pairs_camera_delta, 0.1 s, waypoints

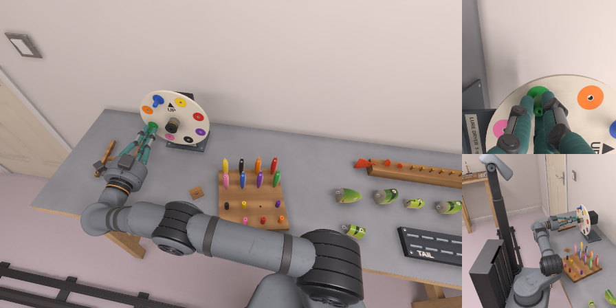R -265 -74 735, 18 -78 60, -65 -55 -53, 12. Base. Camera 669, 0 -61 -79

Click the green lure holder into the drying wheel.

position x=+4 y=-10 z=+9 rotation rx=-0.1 ry=+0.3 rz=+0.3 grip=-12 | base forward=+0 left=-1 turn_left=+0.0
